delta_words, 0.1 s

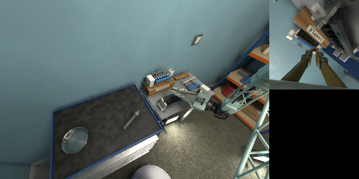R 332 669 523, -80 8 59, -48 52 -71, 14. Camera 819, 0 78 62, 100 0 0

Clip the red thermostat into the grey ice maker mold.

R left 19 down 13 near 10 tipnear 9 cw 6 tipleft 9 close 14
